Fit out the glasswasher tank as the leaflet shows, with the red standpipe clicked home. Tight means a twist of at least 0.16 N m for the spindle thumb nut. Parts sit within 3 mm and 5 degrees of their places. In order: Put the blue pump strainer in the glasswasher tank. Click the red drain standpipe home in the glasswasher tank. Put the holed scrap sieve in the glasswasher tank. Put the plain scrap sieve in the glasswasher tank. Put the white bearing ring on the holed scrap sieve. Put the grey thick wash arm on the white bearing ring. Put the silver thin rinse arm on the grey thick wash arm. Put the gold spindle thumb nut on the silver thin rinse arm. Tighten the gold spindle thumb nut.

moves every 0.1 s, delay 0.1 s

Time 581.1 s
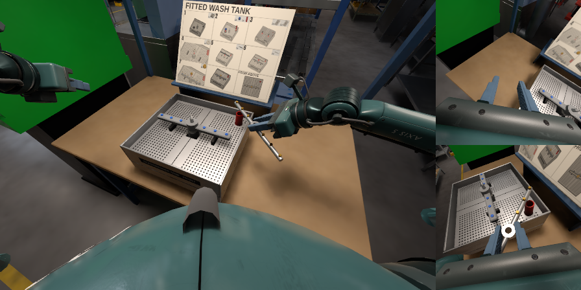C550 R524586341435563543555500584026e623552275 L407559348494563577600500507040e372565256 E496550

B499492512
B500496505
hold
hold
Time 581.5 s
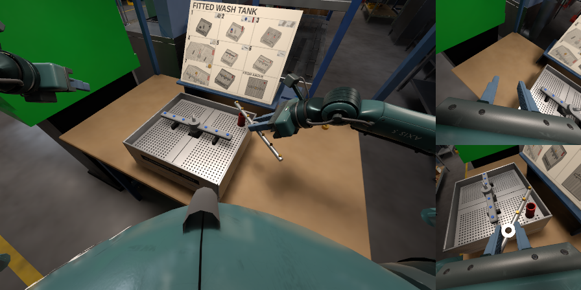C550 R524586341435563543555500584026e623552275 L407559349494563577600500507040e372565256 E496550

hold
hold
hold
R489496501500496500500
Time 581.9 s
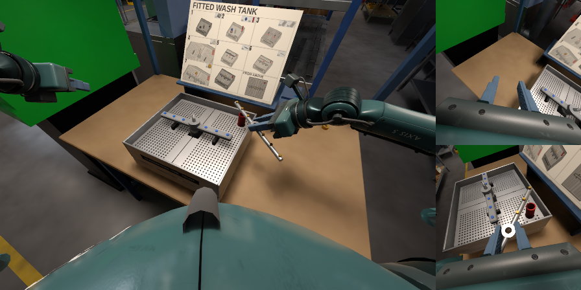C550 R524586341435563543555500584026e623552275 L407559349494563577600500507040e372565256 E496550

R476492502500492500500
R464488503500487500500
R457485504500484500500
R454484504500483500500
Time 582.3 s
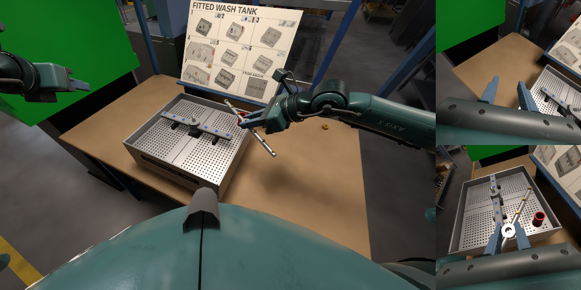C550 R515583342430563535545500589026e618554283 L407559348494563577600500507040e372565256 E496550

R454485504500482500500
R457489504500482501500
R459492504500483501500
R461496502500483500500
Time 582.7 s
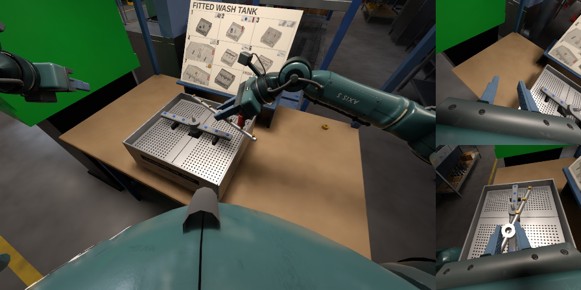C550 R495577344424563514519500598026e602556299 L407559348494563577600501507040e372565256 E496550

R462498501501483500500
R467502500501484500500
R472505499500487500500
R479507499500492500500
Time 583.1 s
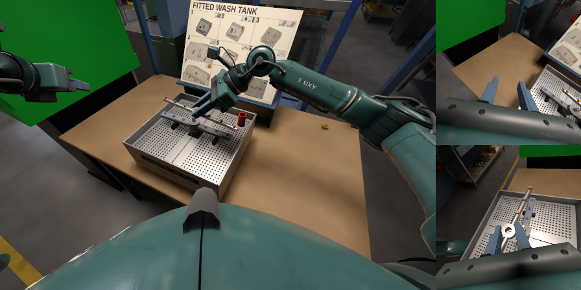C550 R479576344423563494493500600026e585558309 L407559348494563577600500507040e372565256 E496550

R485508499500496500500
R493505499
R498502499
R500500500500500500500
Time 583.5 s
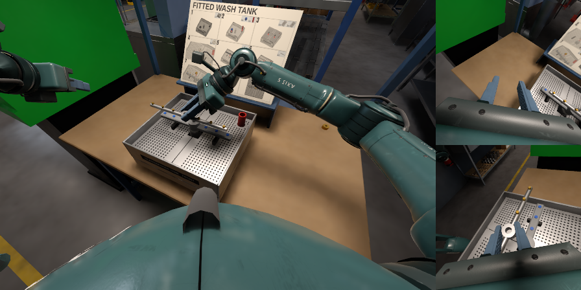C550 R472579344423563488484500599026e577559311 L407559348494563577600500507040e372565256 E496550

hold
hold
hold
hold
R505500510
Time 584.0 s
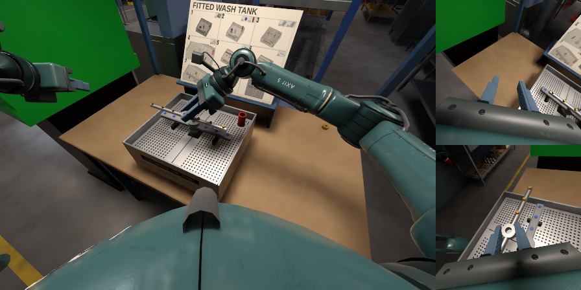C550 R472579344423563488484500599026e577559311 L407559348494563577600500507040e372565256 E496550

R509501520500500501500
R509502521
R507504516
R504506509501500500500
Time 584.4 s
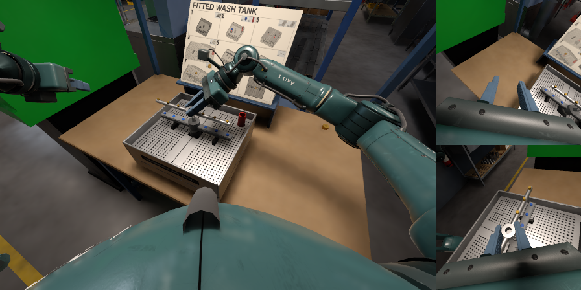C550 R475580351423562487484500599026e576559311 L407559348494563577600500507040e372565256 E496550

R502508503
R500510500
R500511500
R500512500
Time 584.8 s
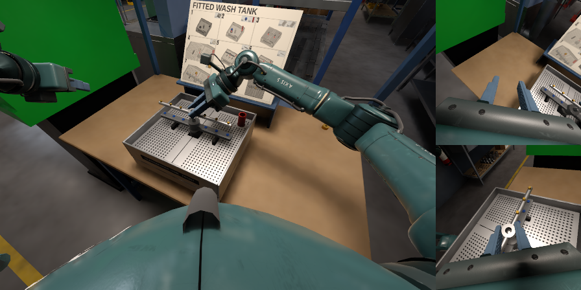C550 R475584352423562488484499599026e576561311 L407559348494563577600500507040e372565256 E496550

R501512500
R500511500
R500509500
R500506500
